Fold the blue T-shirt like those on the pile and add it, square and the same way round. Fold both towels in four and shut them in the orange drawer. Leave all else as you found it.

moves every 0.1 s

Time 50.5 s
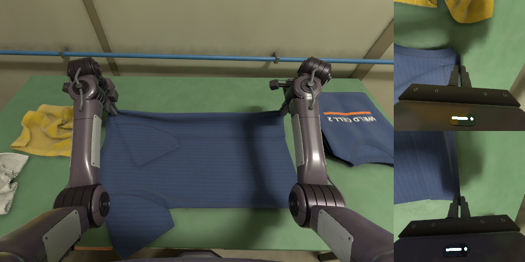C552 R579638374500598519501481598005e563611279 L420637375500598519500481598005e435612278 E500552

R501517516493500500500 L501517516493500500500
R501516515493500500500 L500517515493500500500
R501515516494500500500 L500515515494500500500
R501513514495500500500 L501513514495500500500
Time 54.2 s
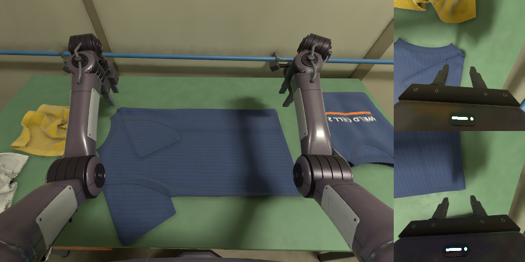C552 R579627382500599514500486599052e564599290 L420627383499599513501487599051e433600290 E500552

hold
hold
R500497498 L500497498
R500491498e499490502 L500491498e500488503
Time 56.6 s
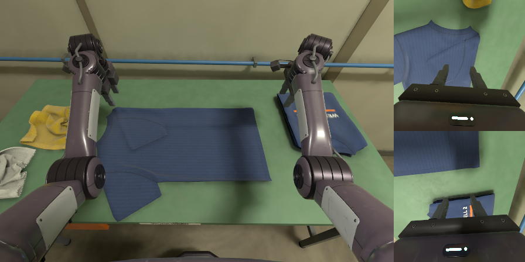C552 R579627383500599514500486599052e563599292 L419626384499599514501486599051e431600292 E500552

B491493500
hold
hold
hold
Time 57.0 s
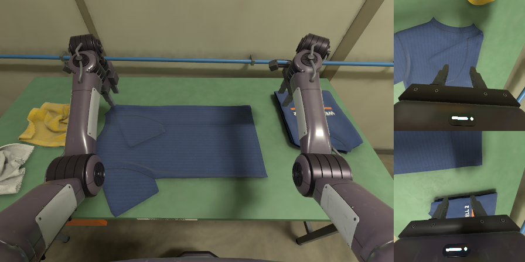C552 R579628383501599513500487599052e564598290 L420628384500599513501487599051e433599289 E500552

hold
hold
hold
hold
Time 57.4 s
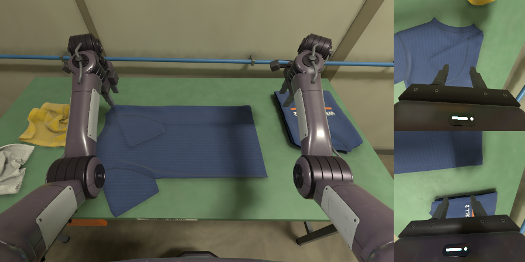C552 R579627382500599514500486599052e564599290 L420627383499599513501487599051e432600290 E500552

hold
hold
R498501493 L501501492
R496504487 L504502484
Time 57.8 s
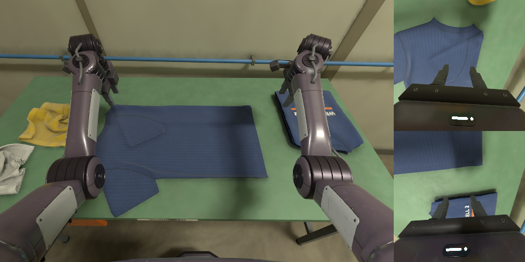C552 R579628381500599514500486599052e564600289 L420628382499599513501487599051e433601288 E500552

R494507482499500500500 L506505477
R492510479 L506507472
R490513475498500500500 L507511465
R489515471498500500497 L509512459
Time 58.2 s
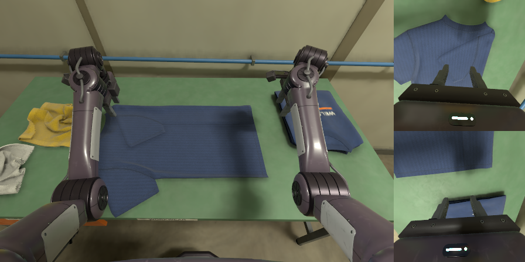C552 R575633373500599512500488599052e565607282 L423631370499599514501486599051e434611279 E500552

R488515469498500500500 L509513456
R488516468498500500500 L509513456500500499497
R489515469498500501500 L508514457
R490515471498500501500 L508514457
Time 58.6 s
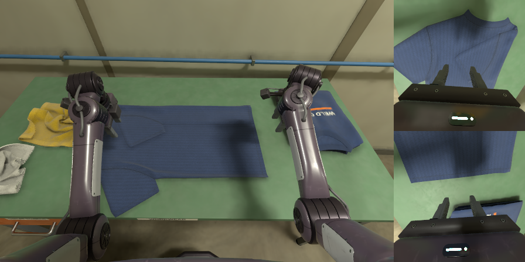C552 R571639361500600510500490600049e565616271 L426637354500599514501486599051e436621262 E500552

R491515472498500500500 L508514457499499500500e499514462
R491514471497500500500 L508515457498499500500
R492513471 L507515457497500500500
R492514472498500500497 L508515456496501500500
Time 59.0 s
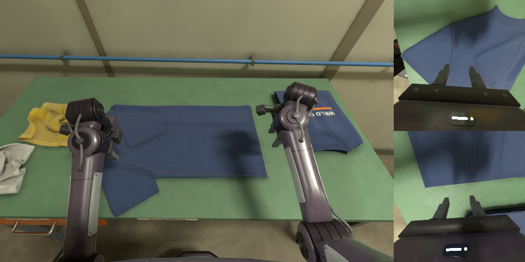C552 R566646347500600506500494600049e566621260 L430644333500599512500488599048e436627244 E500552

R492514473497500500500 L508515456496500500500
R493513474 L507515456495500500500
R493512474498500500500 L506516457495500500500
R493512475498500500500 L505516458496500500500
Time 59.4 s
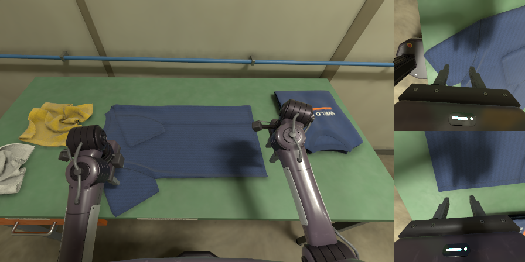C552 R563652336500600503500497600046e567625250 L433651314500600506500494600048e437628226 E500552

R495510478498500500500 L505513462496500500500e498495466
R496508482498500500500 L504511469497500500500e497494473
R497507487 L503509477498500500500
R498504491 L502506484498500500500
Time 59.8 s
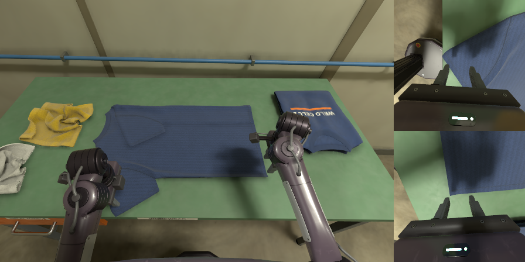C552 R561657329500600501500499600046e568626244 L435656301500600501500499600048e436625213 E500552

R499502495 L501503492
L500500497
hold
hold
hold
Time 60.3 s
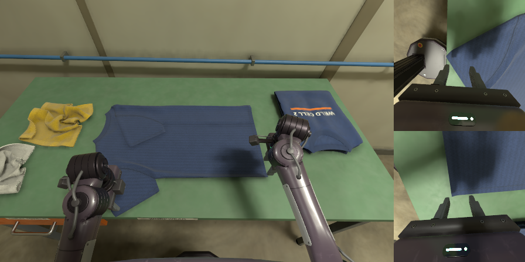C552 R561657327500600500500500600046e568626243 L435657298500600500500500600048e436625211 E500552

hold
hold
R500499500
hold
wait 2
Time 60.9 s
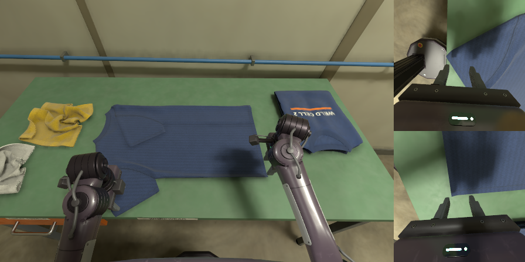C552 R561657328500600500500500600046e568626243 L435657298500600500500500600048e436625211 E500552

R499504499 L499505499
R499510498 L498511499
R498517497499500500500 L497517499
R497520498 L496520500500500499500
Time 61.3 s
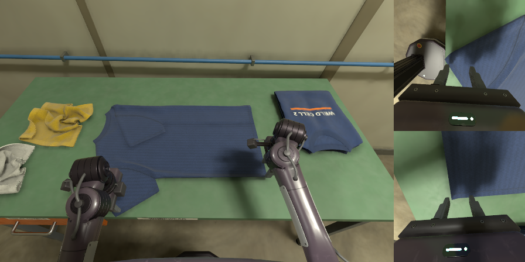C552 R560663327500600499500501600046e566627242 L434663299500600500500500600048e437624210 E500552

R498518498 L497518500
R499513498 L498513499
R499506499 L499507499
hold
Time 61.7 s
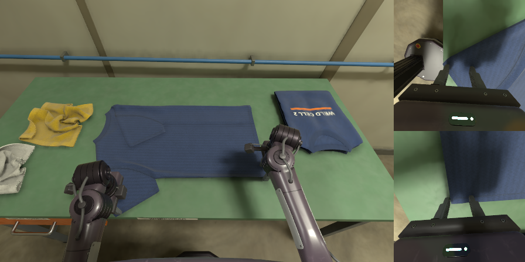C552 R560668327500600499500501600046e564627240 L434668299501600500500500600048e440624209 E500552

R500499499
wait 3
R500500499
R500501499 L500501499
R500502499 L500502499
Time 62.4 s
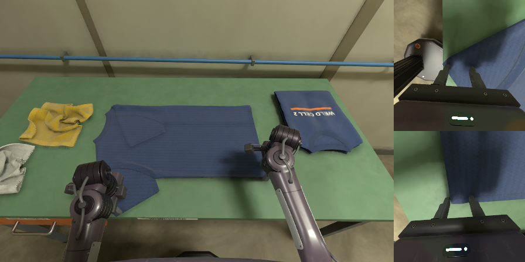C552 R560668327500600500500500600046e563627240 L434668299501600500500500600048e440624209 E500552

R500502499 L500502499
L500502499500500500497
R500501499
R500502499
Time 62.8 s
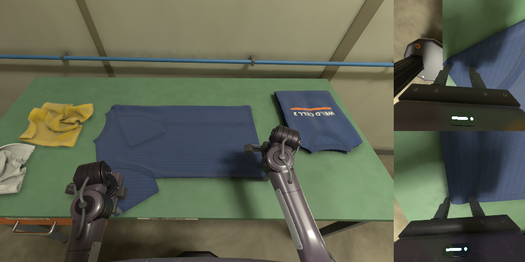C552 R560669327500600500500500600046e563627240 L434669299501600500500500600045e440624209 E500552

L500502499
R500502499
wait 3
R500502499499499500490 L500502499500500500490
hold
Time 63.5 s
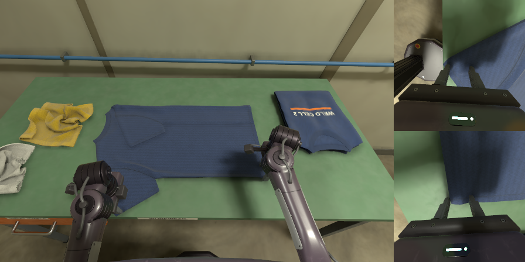C552 R560669327500600500500500600046e563627241 L434669299501600500500500600045e440624210 E500552

hold
hold
L500502499500500500497
R500502498499500500497
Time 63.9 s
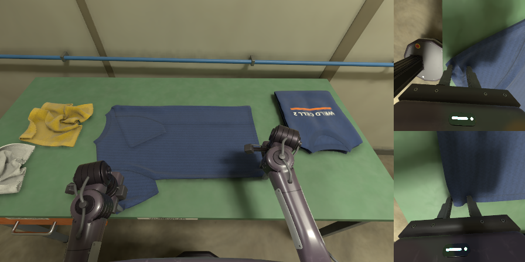C552 R560669327500600500499500600033e563627241 L434669299501600500500500600033e440624210 E500552

hold
R500503498
R500503498499500500490 L500502499500500500490
hold
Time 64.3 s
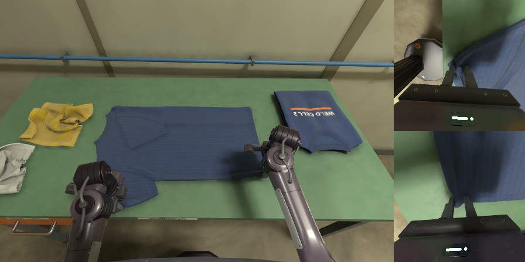C552 R560669328500600500499500600024e563627241 L434669299501600500500500600023e440624210 E500552

R500502498499500500497
hold
R500503498499500500490 L500502499500500500490
L500502499500500500490
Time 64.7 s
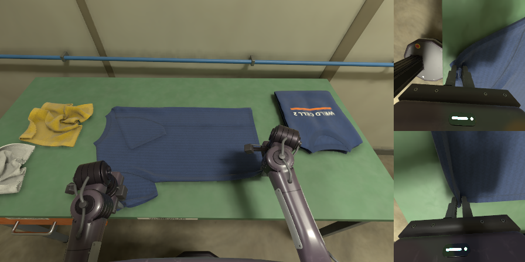C552 R560669328500600500499500600011e563627241 L434669299501600500500500600014e440624210 E500552

L500502499500500500497
hold
hold
R500502498
R500502498499500500494 L500502498500500500494
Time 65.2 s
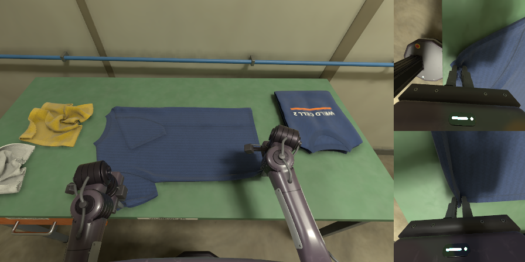C552 R560669328500600500499500600011e563627241 L434669299501600500500500600011e440624210 E500552

R500503498500500500494 L500502498500500500494
R500503498500500500494
hold
R500502498 L500503499
hold
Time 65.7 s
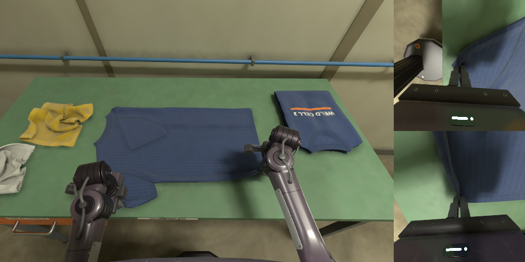C552 R560669328500600500499500600004e563627241 L434669299501600500500500600004e440624210 E500552

R499503498
L500502499
hold
hold
hold
hold
hold
R500502498
L500503498
R500503498
L500502499
hold
hold
hold
hold
hold
hold
hold
hold
hold
hold
R500502498
hold
R500503498
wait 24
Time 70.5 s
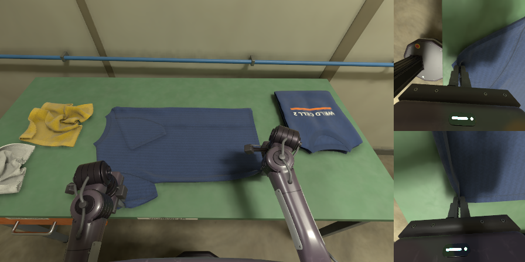C552 R560669327500600501499499600004e563627240 L434669299501600500500500600004e440624210 E500552

R500502499 L500498500
R500500500 L500493502501500500500
R500497501500501500500 L500487506503500500500
R500494502501501501500 L500482509504500500500
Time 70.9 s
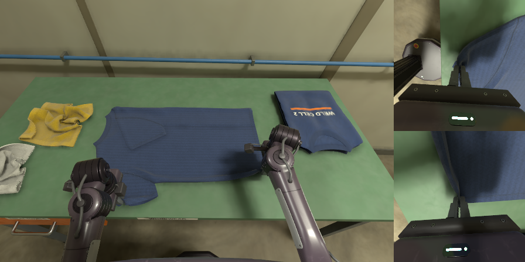C552 R560668328500600500500500600004e563627241 L434665301501600503500497600004e440625210 E500552

R500491504502500501500 L500477512504500501500
R499489505502500500500 L500474515504500501500
R499489506502500500500 L500473519505500500500
R500490507502500500500 L500475521505500500500
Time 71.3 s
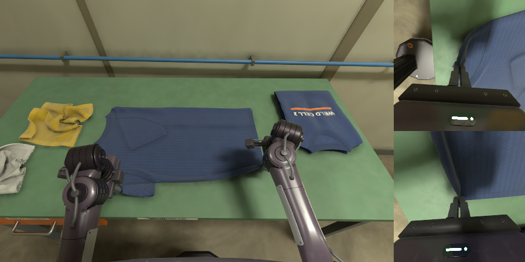C552 R560664330500600503500497600004e564627242 L434654309500600510500490600004e438626216 E500552

R501491508 L500476522504500500500
R501491508501500500500 L500478523504500500500
R500492508502500500500 L500480525504500500500
R500493508 L500481526504500500500
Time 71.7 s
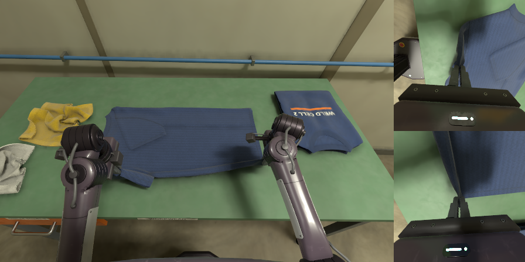C552 R560660334500600506500494600004e564626245 L434644320500599515500485599004e437628227 E500552

R500494509501500500500 L500484527503500500500
R500494510501500500500 L500487529503500500500
R500495510501500500500 L500489530503500500500
R500496511 L500490530
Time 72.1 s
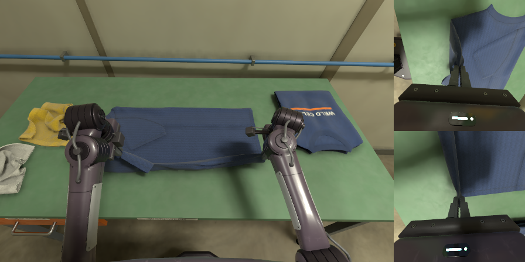C552 R560658339500600507500493600004e563625249 L434639333500598519500481598004e437628241 E500552

R500497510501500500500 L500492530502500500500
R500497510 L500495530503500500500
R500498510 L501498530
R500500510 L500501530
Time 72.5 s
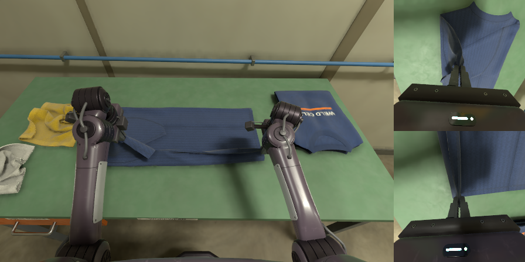C552 R560657344500600507500493600004e562624254 L434637347500598521500479598004e437625253 E500552

R500501510 L500504530
R500501510 L500506530500500500500
R500502510 L500507530
R500502509499500500500 L500508529500500500500
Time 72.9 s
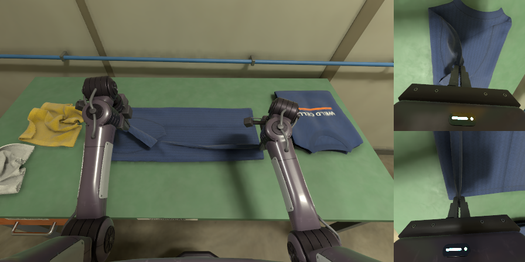C552 R560658349500600507500493600004e561623258 L434641360500598520500480598004e438621264 E500552

R500503508 L500511527499500500500
R500504508499500500500 L500514526498500500500
R500505508499500500500 L500517524498500500500
R500506508499500500500 L500519523499500500500
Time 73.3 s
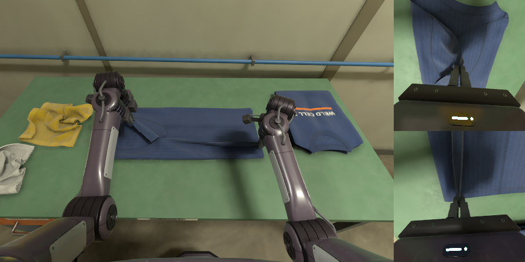C552 R560661353500600505500495600004e559621262 L434648372500599517500483599004e439615273 E500552

R500507506498500500500 L500521521498500500500
R500507506 L500522519497500500500
R500507506498500500500 L500523517497500500500
R500508504498500500500 L500524515498500500500
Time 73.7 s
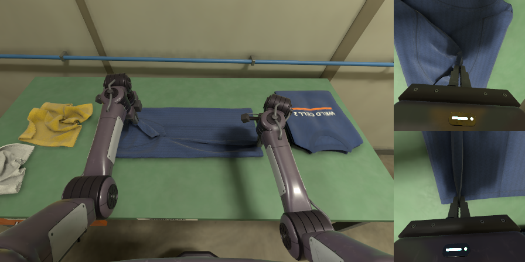C552 R560664356500600501500499600004e557620266 L434658381500599512500488599004e439608282 E500552

R500507503499500500500 L500522512498500500500
R500506502499500500500 L500518508498500500500
R500504501 L500513505499500500500
R500503500499501500500 L500510502499500500500
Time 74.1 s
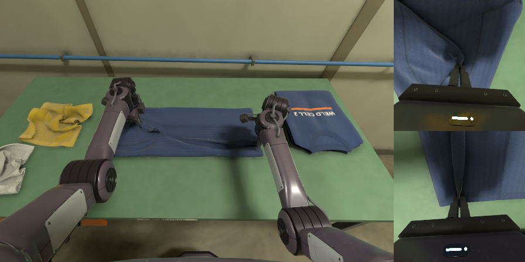C552 R560667357500600500500500600004e556619268 L434666385500600509500491600004e439602289 E500552

L500505500
R500500499500500500500
hold
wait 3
L499500498
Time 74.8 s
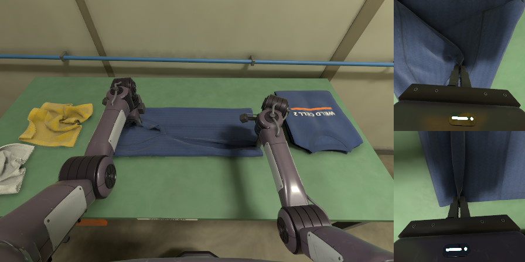C552 R560667357500600499501501600004e556618269 L434667386500600508500492600004e439600291 E500552

R500497499 L499496497
R500494498500499499540 L499492496501500500540
R500495498
L499497498
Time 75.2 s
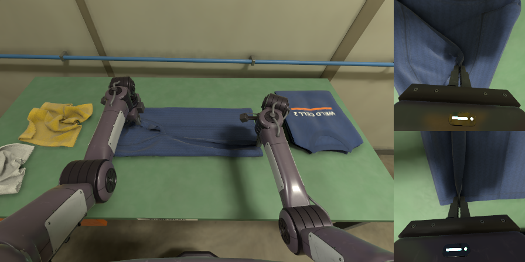C552 R560666357500600499500501600011e557618268 L434665385500600509500491600004e439602289 E500552

R500499499
hold
hold
hold
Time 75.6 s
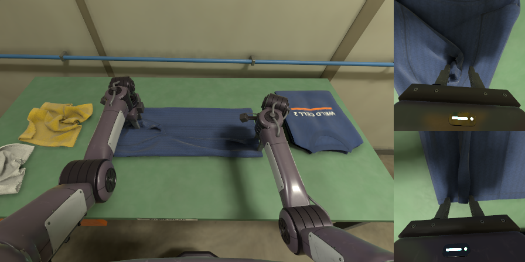C552 R560666357500600499500501600044e557618268 L433665385500600509500491600044e439602289 E500552

hold
hold
hold
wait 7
R500499503501500500500 L500498503
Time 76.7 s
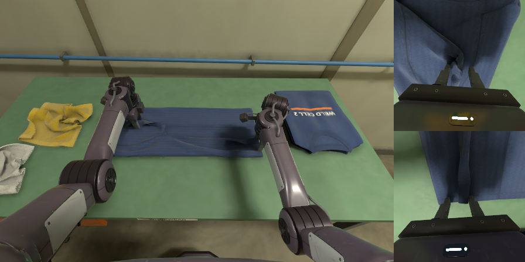C552 R560666357500600499500501600044e557618268 L433665385500600509500491600044e439602289 E500552

R500499508 L500498509501500500500
R500498514 L500497515503500500500
R501497517 L501497519504500500500
R500495518501500501500 L501494520504500500500
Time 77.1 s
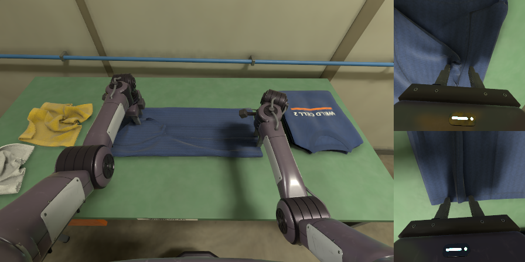C552 R560665363500600500500500600044e556615273 L434665392500599512500488599044e439593295 E500552

R500492517 L500491518505500500500
R500487514 L500486514506500500500
R501483512501501500503 L500483508505500500503
R501480508502500500500 L500480501
